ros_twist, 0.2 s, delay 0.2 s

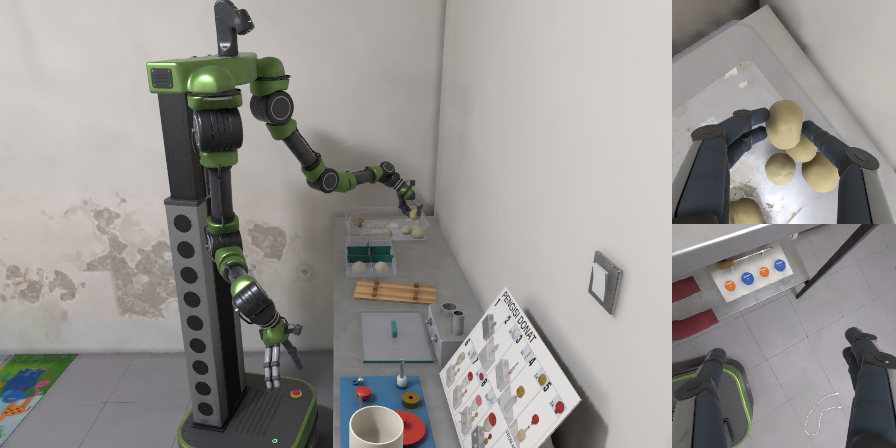R 321 -438 803, 32 -28 -91, -16 -96 24, 126, tips 0 -75 146, 12 74 147, -12 74 147. L 560 699 883, 33 31 -89, 84 -52 13, 34, tips 0 27 146, 12 -23 146, -12 -25 147. Base. Camera 717 -1535 1672, -21 91 -36, 98 22 -1

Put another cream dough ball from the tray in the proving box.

right_twist: {linear: {x: 0.000, y: 0.000, z: 0.000}, angular: {x: 0.00, y: 0.00, z: 0.00}}
right_gripper: {position: 0.126}
right_thumb: {thumb_x: 0.000, thumb_y: 0.000, thumb_z: 0.000}
right_index: {index_x: 0.000, index_y: 0.000, index_z: 0.000}
right_middle: {middle_x: 0.000, middle_y: 0.000, middle_z: 0.000}
left_twist: {linear: {x: 0.000, y: 0.000, z: 0.000}, angular: {x: 0.00, y: 0.00, z: 0.00}}
left_gripper: {position: 0.031}
left_thumb: {thumb_x: 0.000, thumb_y: 0.000, thumb_z: 0.000}
left_index: {index_x: 0.000, index_y: 0.000, index_z: 0.000}
left_middle: {middle_x: 0.000, middle_y: 0.000, middle_z: 0.000}
cmd_vel: {linear: {x: 0.000, y: 0.000}, angular: {z: 0.00}}
